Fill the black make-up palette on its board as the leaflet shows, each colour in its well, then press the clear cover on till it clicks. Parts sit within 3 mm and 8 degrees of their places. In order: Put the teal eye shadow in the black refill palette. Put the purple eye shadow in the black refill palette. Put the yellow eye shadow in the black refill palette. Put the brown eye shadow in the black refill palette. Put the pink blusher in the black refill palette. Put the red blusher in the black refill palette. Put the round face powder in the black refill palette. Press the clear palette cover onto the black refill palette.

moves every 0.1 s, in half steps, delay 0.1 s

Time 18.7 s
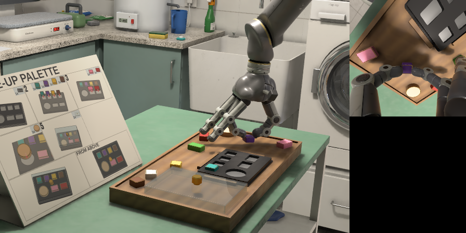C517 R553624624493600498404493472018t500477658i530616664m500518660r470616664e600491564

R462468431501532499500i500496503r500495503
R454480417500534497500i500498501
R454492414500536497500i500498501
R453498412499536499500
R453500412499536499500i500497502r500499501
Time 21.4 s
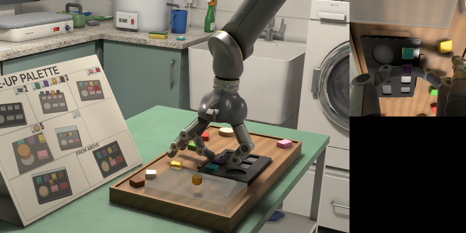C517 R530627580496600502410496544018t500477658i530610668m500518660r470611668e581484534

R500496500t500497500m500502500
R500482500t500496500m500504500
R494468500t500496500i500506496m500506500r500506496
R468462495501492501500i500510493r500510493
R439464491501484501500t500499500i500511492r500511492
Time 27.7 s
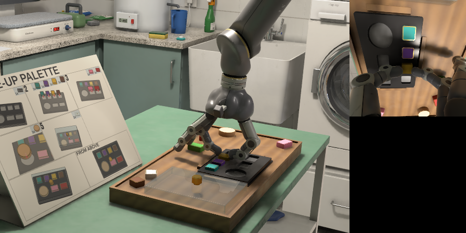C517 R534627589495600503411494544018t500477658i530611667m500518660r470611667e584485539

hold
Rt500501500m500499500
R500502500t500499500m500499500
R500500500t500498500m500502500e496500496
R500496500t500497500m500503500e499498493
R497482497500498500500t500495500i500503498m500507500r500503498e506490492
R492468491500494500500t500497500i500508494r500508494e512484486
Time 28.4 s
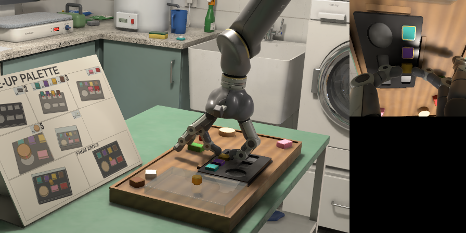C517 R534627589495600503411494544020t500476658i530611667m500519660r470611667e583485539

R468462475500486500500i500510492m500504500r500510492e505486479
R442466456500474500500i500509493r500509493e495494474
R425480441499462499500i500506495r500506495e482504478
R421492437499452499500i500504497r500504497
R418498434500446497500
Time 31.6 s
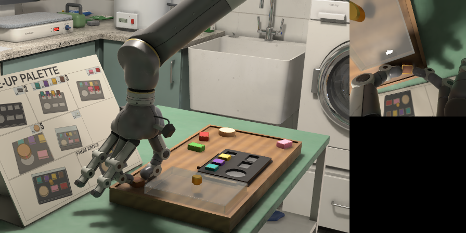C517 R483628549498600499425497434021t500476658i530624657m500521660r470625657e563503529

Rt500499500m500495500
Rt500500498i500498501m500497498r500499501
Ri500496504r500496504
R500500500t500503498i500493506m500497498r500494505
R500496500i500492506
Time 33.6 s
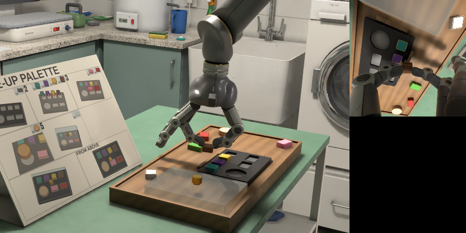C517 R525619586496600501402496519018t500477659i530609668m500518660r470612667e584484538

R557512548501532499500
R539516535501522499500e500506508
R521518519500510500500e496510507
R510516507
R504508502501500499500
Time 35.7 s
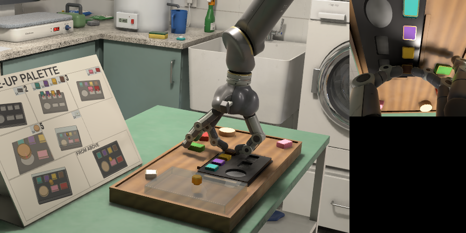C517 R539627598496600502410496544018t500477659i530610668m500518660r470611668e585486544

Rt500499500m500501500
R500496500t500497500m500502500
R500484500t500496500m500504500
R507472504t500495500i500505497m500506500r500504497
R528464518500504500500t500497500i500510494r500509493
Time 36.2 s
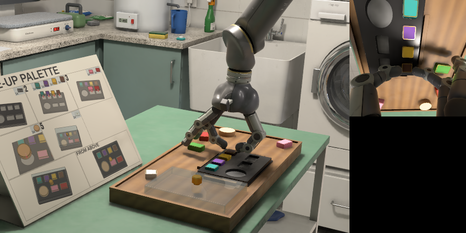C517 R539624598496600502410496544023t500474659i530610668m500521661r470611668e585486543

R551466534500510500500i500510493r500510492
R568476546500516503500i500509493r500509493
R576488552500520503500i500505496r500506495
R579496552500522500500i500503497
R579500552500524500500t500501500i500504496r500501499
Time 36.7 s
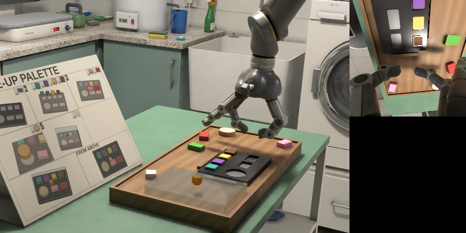C517 R555618609495600503417494556029t500472658i530621660m500525661r470624658e594481545

R578502550501524501500r500502498
R574506549501522501500i500503497r500503497
R560512540501520499500
R546516531501516499500
R528516518
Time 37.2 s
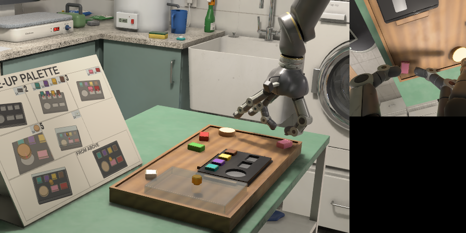C517 R573619621495600505430493571029t500473658i530624657m500525661r470622659e600481552

R514516509500502500500r500504496
hold
R500506500
hold
hold
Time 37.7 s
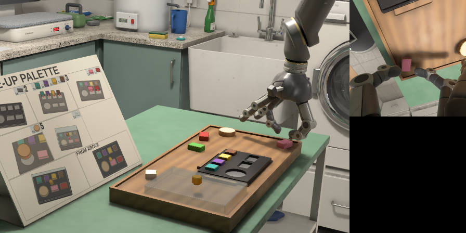C517 R577623624496600505432494573028t500473658i530625657m500525661r470622659e601483555

hold
R500510500
R501520499
R501524499
R500518500
R500510500
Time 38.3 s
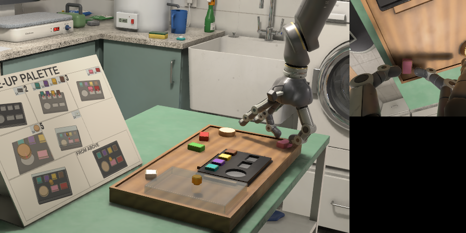C517 R577627624496600505432494573028t500473658i530625657m500525661r470622659e600485557

hold
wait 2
Rt500505500m500494500r500503498
hold
hold
Rt500504499m500494499
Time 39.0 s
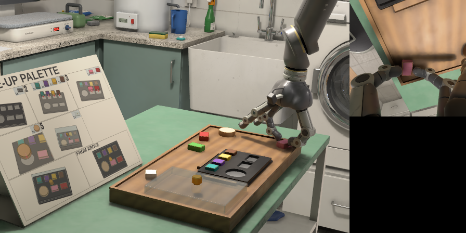C517 R577628624496600505432493573022t500476658i530625657m500521661r470623658e599485557

Rm500494500
Rt500499499m500498499
Rt500500499i500497503m500497498r500496504
Ri500495504r500493506
Rt500503499i500494505m500496498r500493506
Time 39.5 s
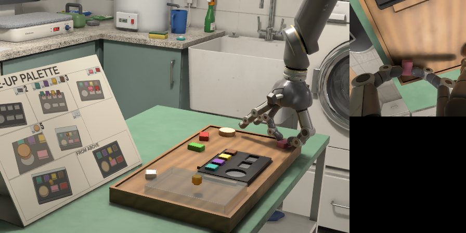C517 R577628624496600505432493573018t500477658i530624658m500518660r470623658e600485557

R500496500i500493506r500495504
R499488499i500494504r500495504
R497476494i500494505r500495504
R485466478500498500500i500494504
R467462454500492500500
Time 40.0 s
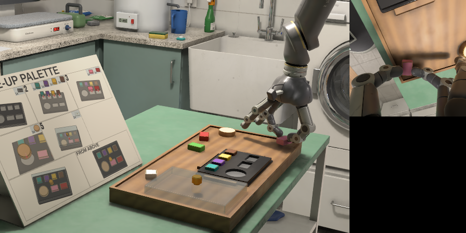C517 R577625624495600505432493573018t500477658i530615665m500518660r470615665e600484556

R451470433500488500500
R442482420499484499500
R437492416499480499500
R439498415499476499500
R439502415497476497500
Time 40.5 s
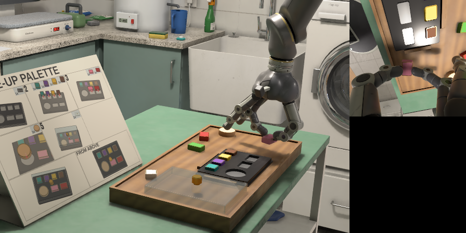C517 R562618603495600504422494562018t500477658i530611667m500518660r470613667e598477543

R437504416497478497500
R443508425499480499500
R454512436499482499500
R469516455500488500500
R482520475499494501500
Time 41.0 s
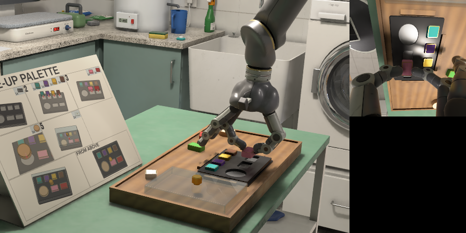C517 R548620584497600502412496547018t500477658i530611667m500518660r470613667e593476534

R493516490
R499508499
hold
hold
hold
R500500500
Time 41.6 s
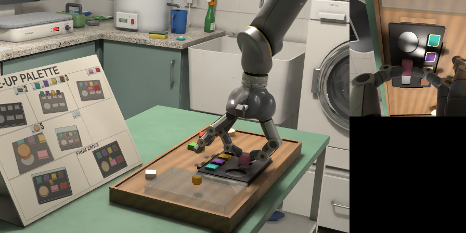C517 R546623580496600502411496544018t500477658i530611667m500518660r470613667e591477534

R500504500
R500508500
R501510501
R501510501
R500508500
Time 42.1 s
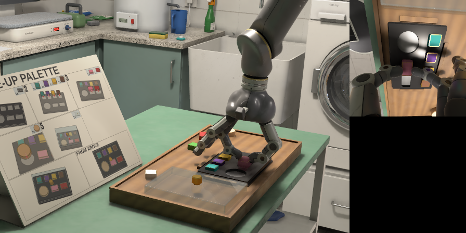C517 R546625580496600501411496545018t500477658i530611667m500518660r470613667e590478535

R500508500
hold
hold
hold
R500500500t500501499m500498499
R500502500t500501500m500499500
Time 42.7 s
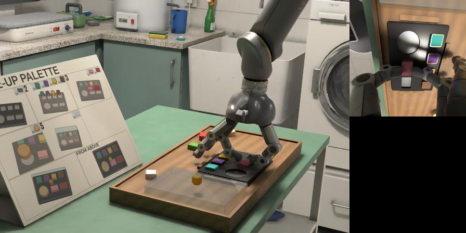C517 R546627580496600502411496544018t500477658i530611667m500518660r470613667e590479536

Rt500498500m500502500
R500496500t500497500m500503500
R497480503t500495500m500505500
R495466513501498499500i500506496m500506500r500505496
R483462543501494499500t500498500i500510493r500508493
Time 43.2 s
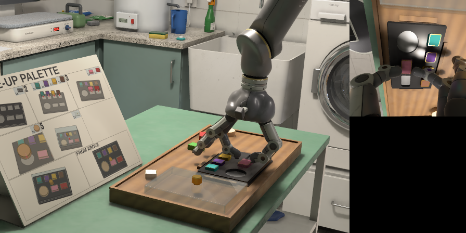C517 R546625581496600501411496545023t500475658i530611667m500521661r470613667e590478535

R468468574500490500500i500511492r500509492
R460482592499484501500i500508494r500507494
R459492599500480503500i500505496r500505496
R457496601501476501500e479546556
R459500599501474501500i500501499e479552556
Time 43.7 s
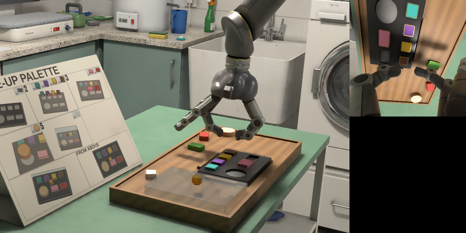C517 R536618603495600501405495531029t500472658i530624658m500525661r470624658e589483544

R457502601501476504500
R460506598501478504500
R466510584503480503500i500502498
R471516566503484503500
R482518542
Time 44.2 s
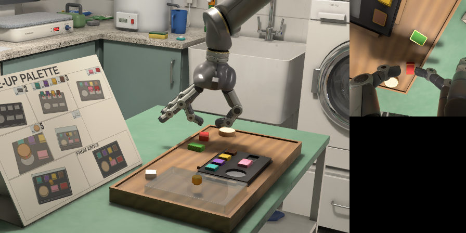C517 R525620629494600500401494509030t500472658i530623659m500525661r470624657e584500560

R491518520501498501500
R496510507501498501500
R499504501
hold
hold
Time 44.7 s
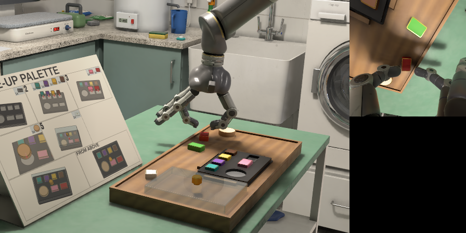C517 R523623633493600500400493506030t500472658i530623659m500525661r470624657e582507565

hold
R501512499
R501524499500502500500
R501524499
R500518500
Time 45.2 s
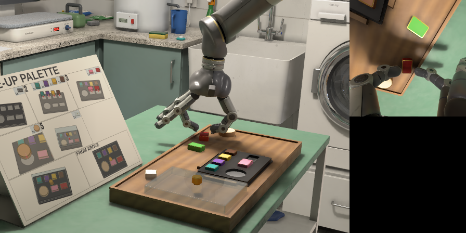C517 R523626633493600501401493507030t500472658i530623659m500525661r470624657e582508565

hold
R500504500
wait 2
Rt500504500i500502498m500495500
Rt500505500
Rm500494500
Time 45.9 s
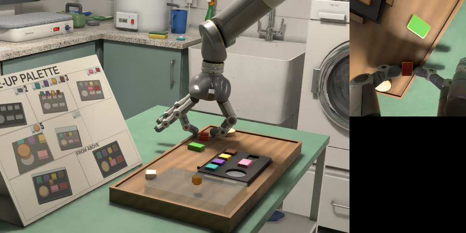C517 R523628633493600501401493507028t500473658i530623659m500525661r470624657e582510565

Rt500504500m500494500
Rt500503500m500494500
Rt500503500m500494500
Rt500500499i500501499m500497498r500499501
Rt500500498i500499501m500497497r500494505
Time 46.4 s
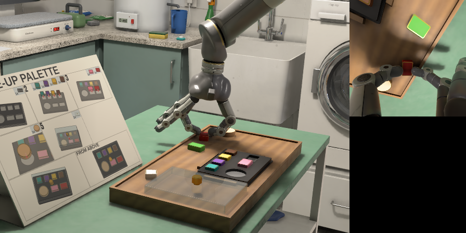C517 R523628633493600501401493507018t500477659i530622659m500518662r470624657e582509565

Ri500497502r500493506
R500498500i500497503r500493506
R500492500i500497502r500493505
R501482499t500502499i500495504m500497499
R506472492
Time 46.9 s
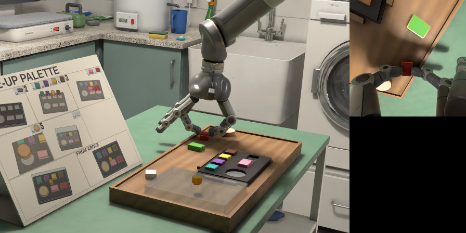C517 R523627633493600501400493507018t500476658i530618662m500518660r470617664e582509565

R521464469500506500500i500495503r500497502
R536462444500510500500
R547472428499516499500
R553486420499520499500i500498501
R555496418499524496500
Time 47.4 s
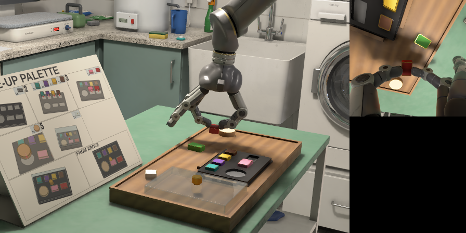C517 R531619622493600501401493515018t500476658i530612667m500518660r470611667e587495557

R556500417499526496500
R555502418497524497500
R552506424497522497500
R544510436499520499500
R534516449499516499500
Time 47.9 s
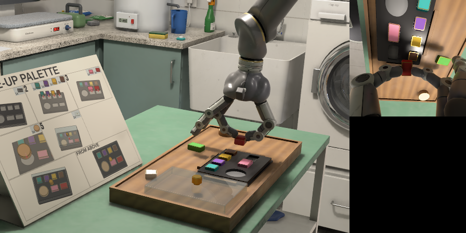C517 R546619600495600502407494537018t500476658i530611667m500518660r470611667e593480543

R522518468
R512518486497504497500
R502512496
hold
hold
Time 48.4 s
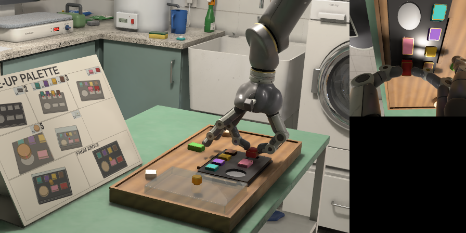C517 R552623592496600501411496545018t500476658i530610667m500518660r470611668e593478541

hold
hold
R500502500
R500506500
R500510500
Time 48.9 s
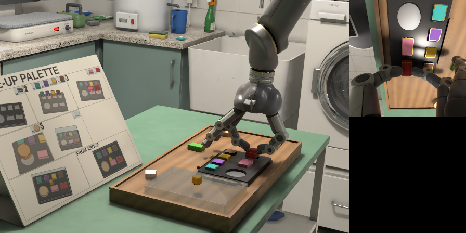C517 R551624592496600501411496545018t500476658i530610667m500518660r470611668e593479541

R500510500
R501510501
R501508501
R500506500
R500502500501500501500
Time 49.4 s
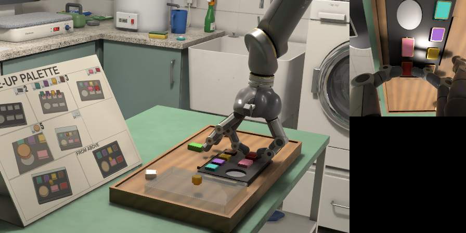C517 R551626592496600501411496545018t500476658i530610667m500518660r470611668e592480542

hold
hold
hold
R500502500t500501500m500498500
Rt500499500m500499500
Rt500498500m500502500
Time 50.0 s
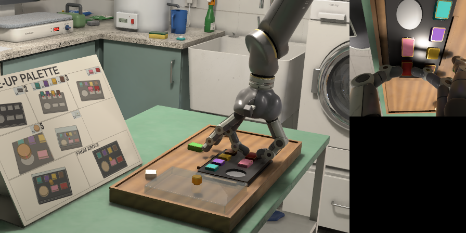C517 R551627592496600502411495545018t500476658i530610667m500518660r470611668e592480542

R500496500t500497500m500503500
R500482503t500495500i500502499m500507500r500502499
R497466511t500488501i500508495m500515500r500507495
R492462541500504500500i500510493m500515501r500510493
R485468572500510500500i500510493m500511500r500510492
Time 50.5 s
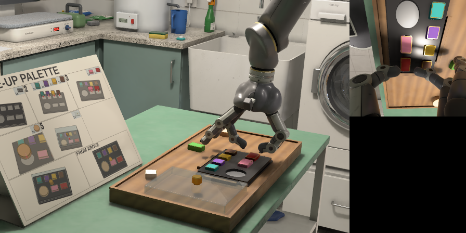C517 R551622594495600502411495545035t500469658i530616664m500527661r470615665e593479541

R480480593500516500500i500507494m500505500r500507494
R479490600500518500500r500504496
R480498601500522500500i500502498
R479500603501524501500i500504496
R479502600501522501500r500501499
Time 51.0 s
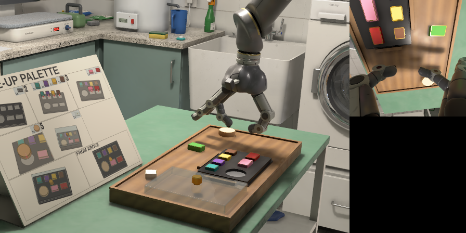C517 R545618621496600502420496560049t500463659i530621660m500535661r470624658e589487551

R479504597501520501500
R482512583503518500500
R485516566504514502500
R492518541503508503500
R497516520
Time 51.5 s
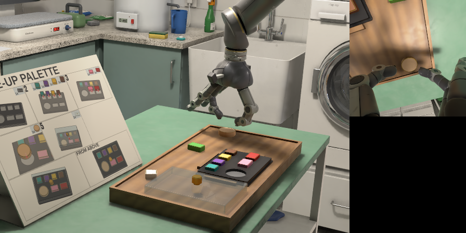C517 R540621643497600504431495572049t500463659i530622660m500535661r470624657e584504563

R497512506501502501500
hold
hold
hold
hold
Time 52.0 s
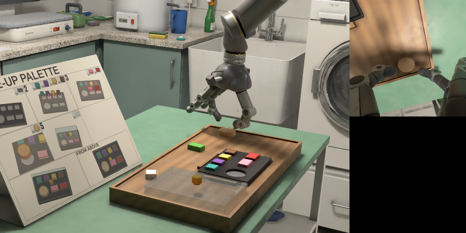C517 R540623645496600504432494573049t500463659i530622660m500535661r470624657e584507565

hold
R501512499e493506498
R501522499
R499524499
R500518500
R501510499
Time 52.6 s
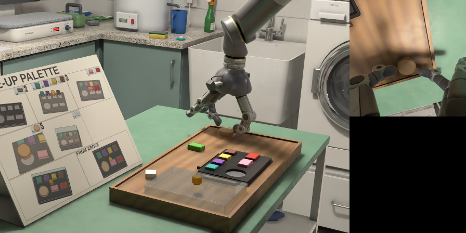C517 R540626644496600504432494573049t500463659i530622660m500535661r470624657e582508565

hold
hold
Rt500504499i500503497m500496499
Rt500505499m500495499
hold
Rm500495500
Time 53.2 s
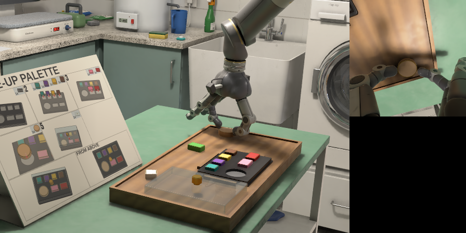C517 R540628644496600504432494573044t500465658i530621660m500532660r470624657e582509566

Rt500506500m500495500
Rt500506500m500495500
Rt500502499i500503497m500498499r500499501
Rt500502499i500500499m500496498r500496504
Ri500499501r500494505
R500498500t500502499i500499501r500492506
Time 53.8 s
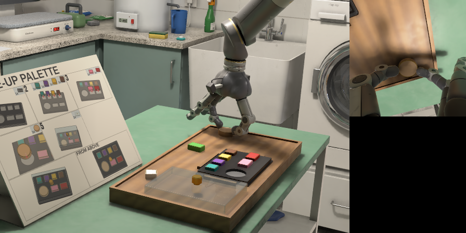C517 R540628644496600504432494573039t500468658i530620661m500530661r470624658e582509566

R500494500i500499500r500492506
R500482497r500493505
R500470489
R500462459500504500500i500495504r500496503
R498464428500510500500
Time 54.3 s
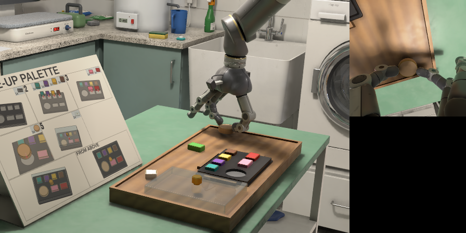C517 R540624643496600504432494573039t500468658i530616664m500530661r470613666e583506564

R497474407500518500500
R499488397499524499500
R499496394499526499500i500500499
R497498395499530499500
R499498394497532497500i500500499
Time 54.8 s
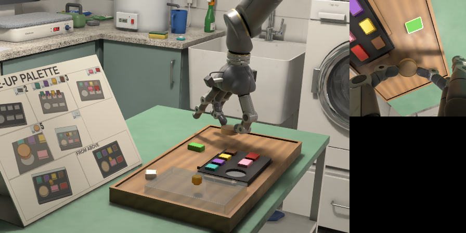C517 R540619618496600505446494584039t500468658i530611668m500530661r470611668e583490546

R499500394497532497500i500499501
R497502395499532499500
R497500395499532499500
R499502397499530499500
R497506401499526499500
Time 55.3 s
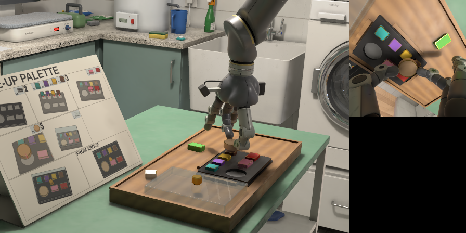C517 R540618589499600505475495597039t500468658i530611668m500530661r470611668e582481527

R498510414499520499500
R499516432499514499500
R500518459497508500500
R501518480497504500500
R499512493
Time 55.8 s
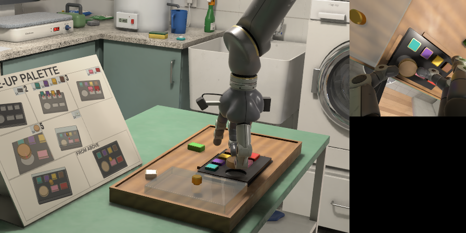C517 R539622568500600505493495600039t500468658i530610668m500530661r470610668e581479515

hold
R500500500
hold
hold
hold
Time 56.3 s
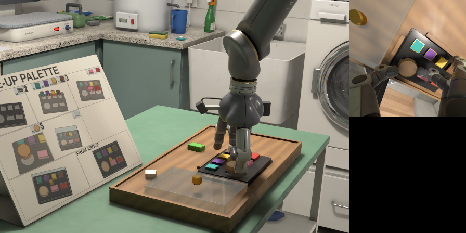C517 R539623567500600504494496600039t500468658i530610668m500530661r470610668e581479515

R500502500
R501506499
R500510497
R500510497
R500510500
R501508501
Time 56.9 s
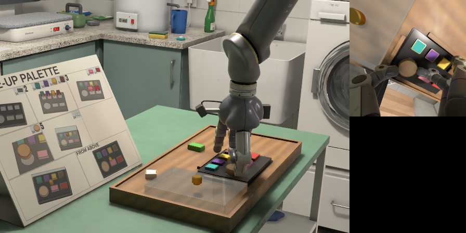C517 R539625567500600504494496600039t500468658i530610668m500530661r470610668e580480515

R500506500
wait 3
Rt500501499m500498499
Rt500501500m500499500
Rt500498500m500502500
R500496500t500497500m500503500
R500484500t500495500m500505500
